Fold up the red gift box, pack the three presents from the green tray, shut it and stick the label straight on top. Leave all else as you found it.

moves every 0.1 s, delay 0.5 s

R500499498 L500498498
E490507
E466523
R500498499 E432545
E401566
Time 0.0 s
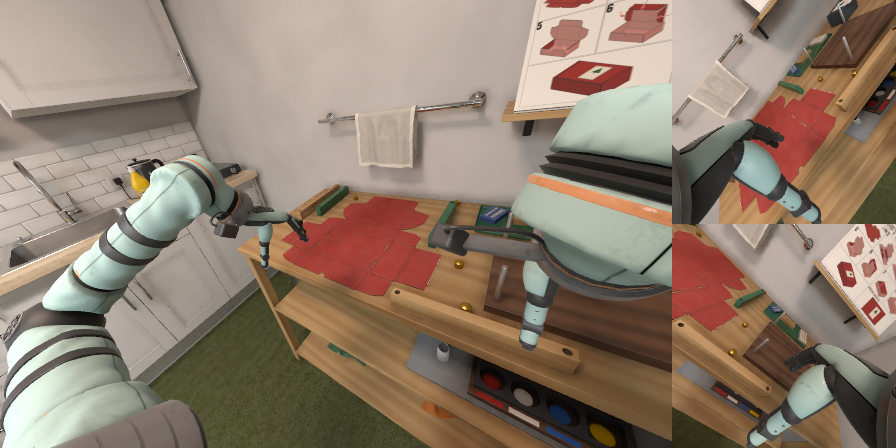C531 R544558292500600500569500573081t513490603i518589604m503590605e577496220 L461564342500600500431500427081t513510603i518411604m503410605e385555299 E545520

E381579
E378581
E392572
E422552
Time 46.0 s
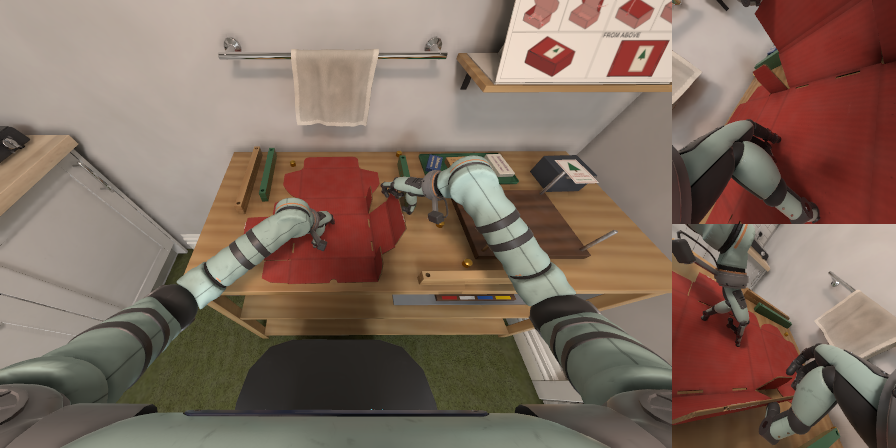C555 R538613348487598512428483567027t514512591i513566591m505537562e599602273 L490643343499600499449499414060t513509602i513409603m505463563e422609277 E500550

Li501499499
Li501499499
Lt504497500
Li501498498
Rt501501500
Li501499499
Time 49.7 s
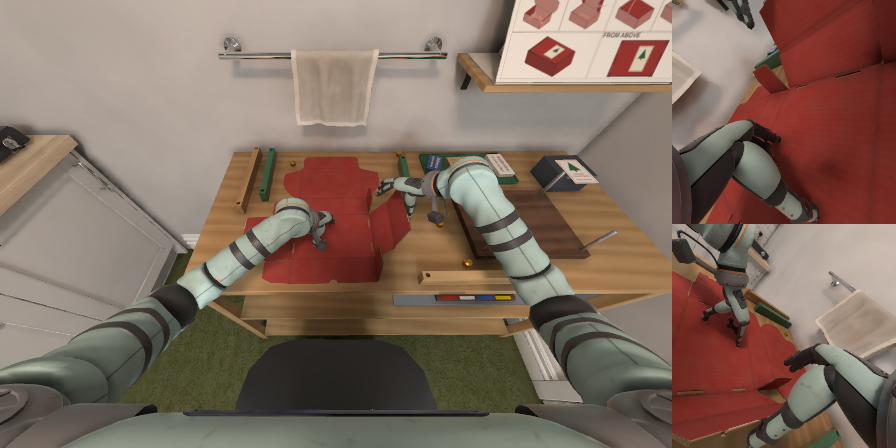C555 R537614348487598512428483567081t512488603i518589604m503589605e599603273 L490643343499600499449499414060t513509602i513409603m505463563e422609277 E500550

R453518493494513495500e463509517 L478476513504506498500t500497498
R458523493496510496500e465511509 L468485521505508496500i500503495
R462529494497506498500 L462493526505510496500i500502498
R467534494499503499500 L460499527506511496500i500501500
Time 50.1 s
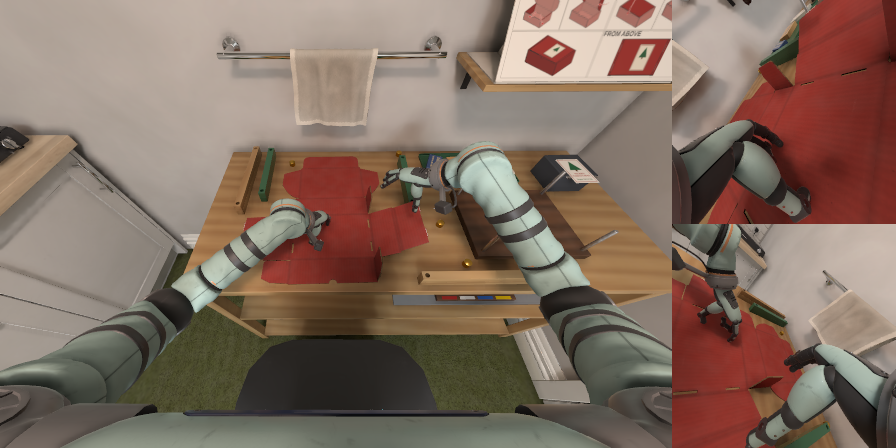C555 R537607347490599510431486571081t513489603i518589604m503589605e600598277 L487641342500600499453500412038t513493597i512421602m505463563e419609275 E500550

R471537495501501500500 L459502528506510496500
R473538495 L459505528504508497500e488489502
R477536495501500501500 L460509528502506499500e496491506
R484529496 L461514528
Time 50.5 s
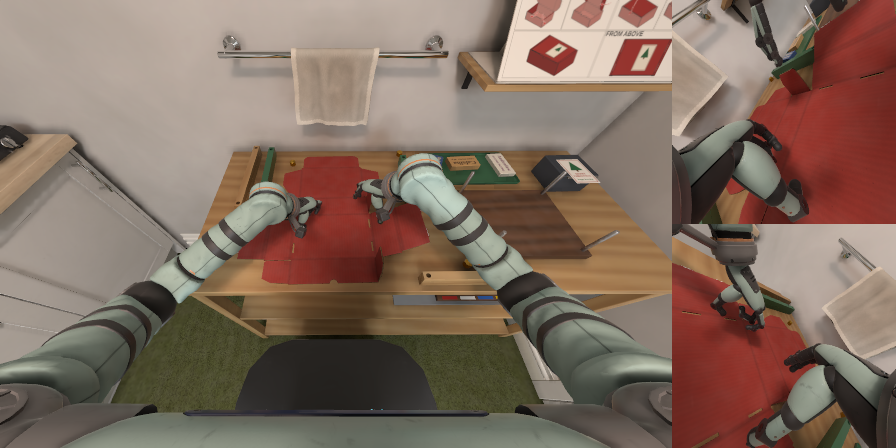C555 R518616344499600502445498583081t513490603i518589604m503589605e585602283 L479632348504600504446506416028t513489592i513433592m505463563e412604277 E500550

R491523497 L467514524500501502500
R497517499 L483508512
R500512499 L497501502500500501500
R501510498 L501499499
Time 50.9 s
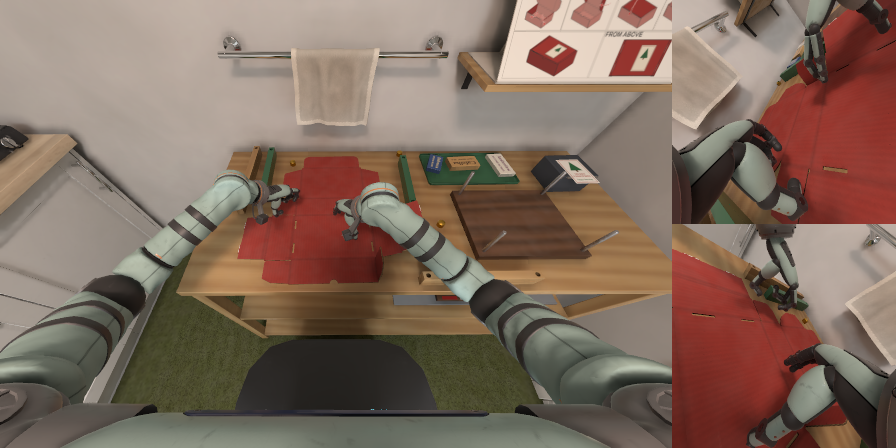C555 R505632342500600501447499585081t513490603i518589604m503589605e575608280 L461633361511599510435515425027t513488591i513434592m505463563e403598277 E500550

Rm501502501
R502510499
Rm502502501
Rm503502501
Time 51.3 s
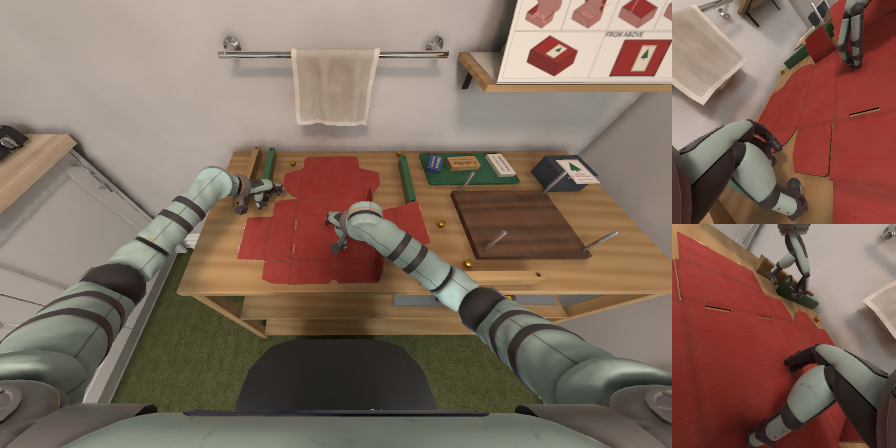C555 R499643342499600502447497585081t513489603i518589604m503588605e572611278 L447639370510599510433514427027t513488591i513434592m505463563e404595281 E500550

Rm503502502
R502510499499499500500t501501500 L500499501
Rt501502500m503503502 L500499502
hold
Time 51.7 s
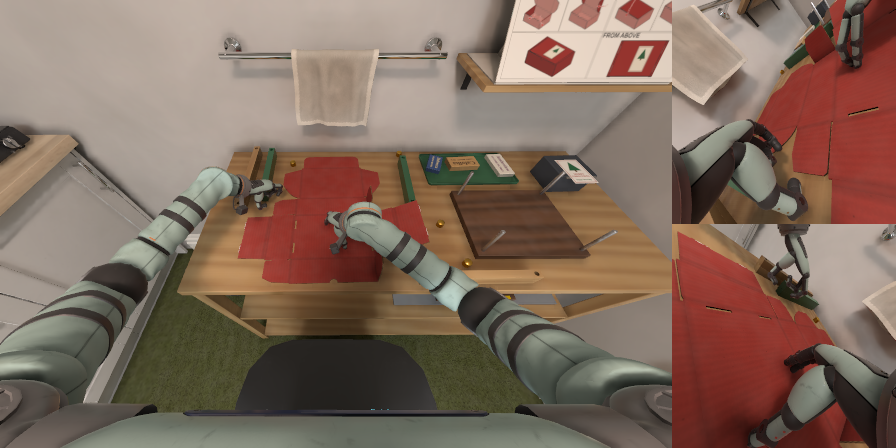C555 R499643342499600503447497585081t512490603i518589604m502589604e571611279 L447639371510599510433514427027t513488591i513434592m505463563e404595282 E500550

Rt501504501
hold
Rt501505502 L500500501
Rt501506502
Rt501507502 L500501501
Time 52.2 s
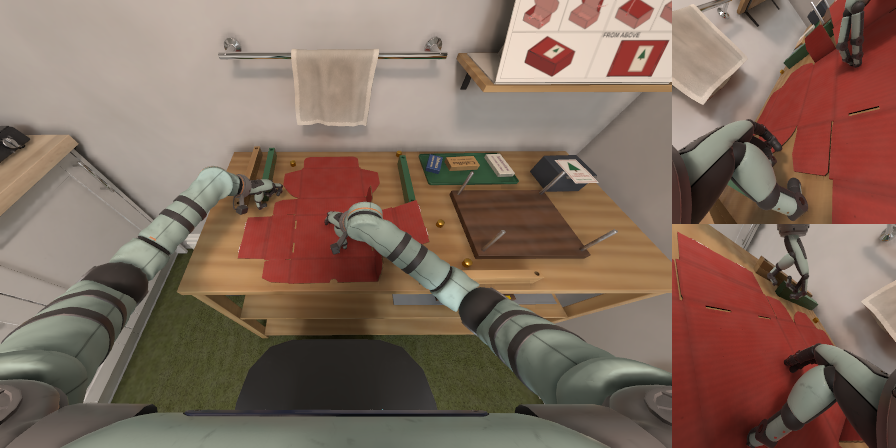C555 R499643343499600503447497585081t513490603i518589604m503589605e571611279 L447639371510599510433514427027t513488591i513434592m505463563e404595283 E500550

R500510499m503503500 L502510501498500502500
Rt501506501 L503518501497500503500
R500509499t500505500m503503500 L503516501497500503500
Rt501504500 L502511501
L503506500
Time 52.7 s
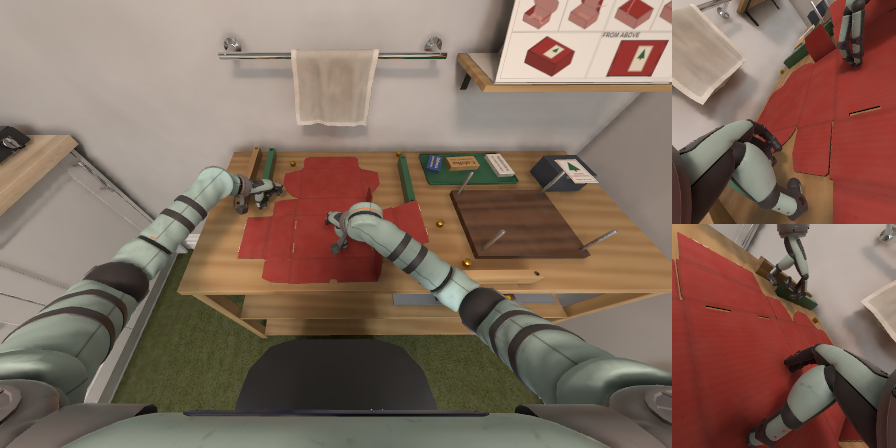C555 R499642343499600503447497585081t513490603i518589604m503589606e571611279 L447639372510599510433514427027t513488591i513434592m505463563e404595283 E500550

R500509500 L504503500
R500509500m502501501 L506503501
Rm502500501 L507503501
Rt501504501 L507502501t502500500
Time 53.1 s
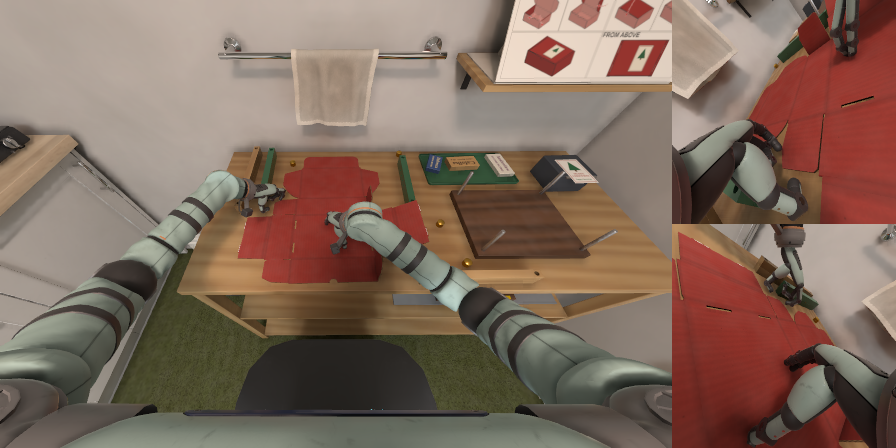C555 R499643342499600503447497585081t513491603i518589604m504591605e571611279 L448645372506600507432509427027t513488591i513434592m505463563e407596284 E500550

L507501500502500498500t503500500
Rm501498501 L505499500504500495500
Rm501498501 L503497500505500494500t505499500
Rm501498501 L504494500504500496500
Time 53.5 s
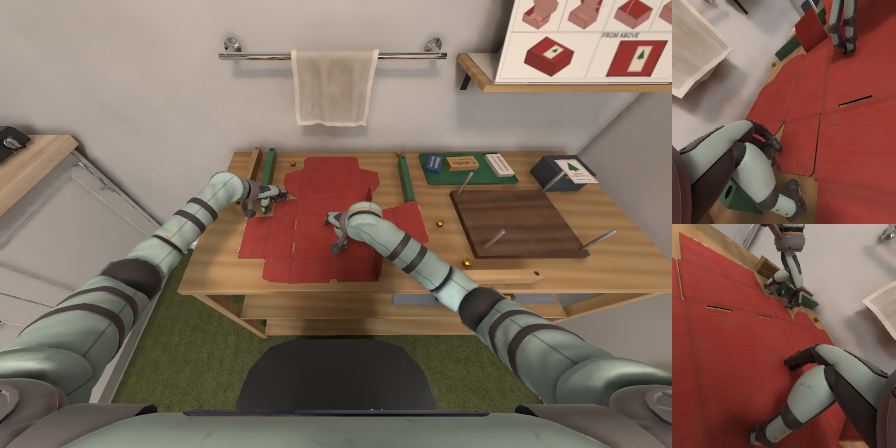C555 R499643343499600502447497585081t513491602i518589604m504592605e571611279 L449646372506600507432509427027t511488591i513434592m505463563e409596285 E500550

Rm501498501 L505491500t506498500
Rt502505501m501498501 L506488500
Rm501497501 L507485500t507497499
L509483500t508496499
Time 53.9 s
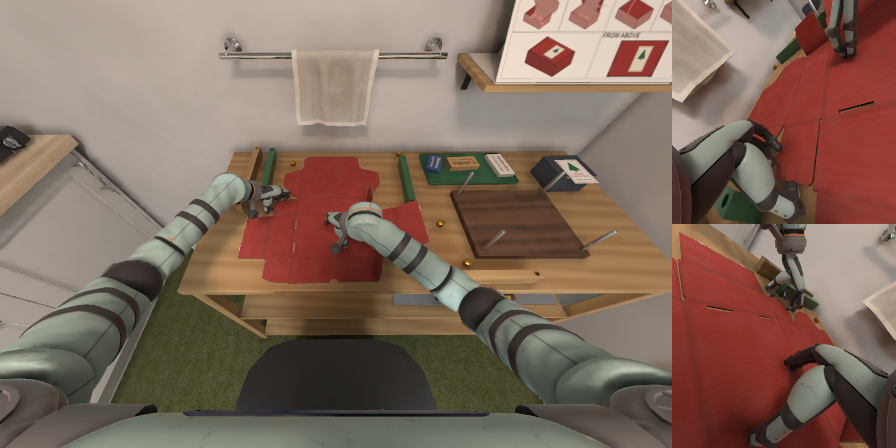C555 R499643342499600503447497585081t512490602i518589604m504592605e571611279 L451646372508599509432513427028t510489591i513434592m505463563e409597284 E500550

Rm501497502 L512482500t509496498
Rt503505501 L516482501
Rm501496502 L519483501t509496498
L522487500t509497499
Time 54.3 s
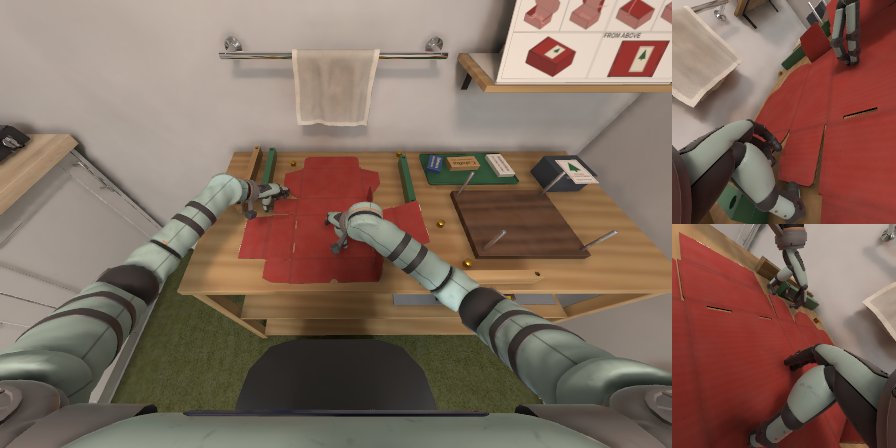C555 R500643342499600503447497585081t512490602i518589604m504591605e572611279 L452642372511599513432517428029t510490591i513434592m505463563e408597283 E500550

L523491501t508498499
L524497501
Rm502495502 L524502501t506501500
Rt503504501 L522510503t505503501
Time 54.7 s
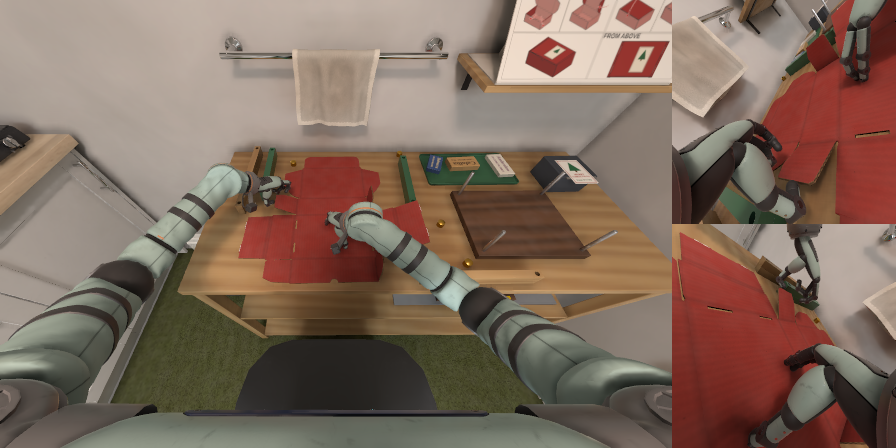C555 R500643342499600503447497585081t512490602i518589604m503591605e572611279 L455635372511599513432517428027t511488590i513434592m505463563e407595284 E500550

Rt503504501m501494502 L519516504t503506502
L518518504t500508503
Rm501493502 L520509503t499505502
L519509501t494502501
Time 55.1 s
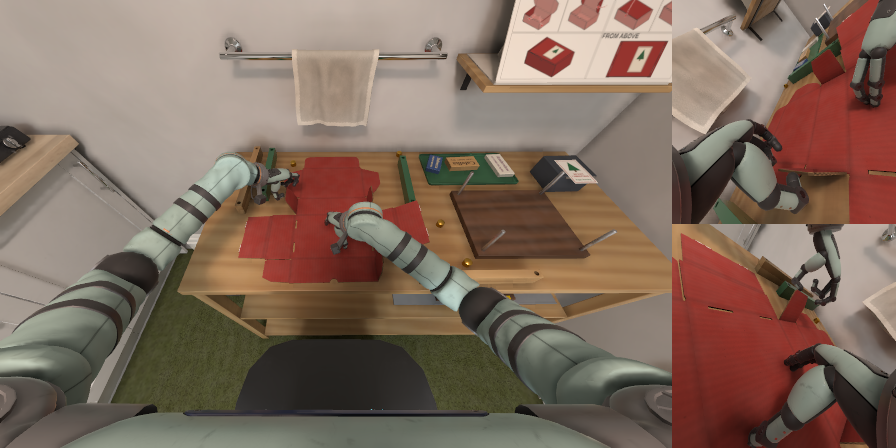C555 R499643343499600503447497585081t512490602i518589604m503591605e571611279 L463628373512599513433517428022t516483588i513434592m505463563e409593287 E500550

Rm500493502 L518509500t493500501
L515511500t493499500
L512512501t495499500
L510512500
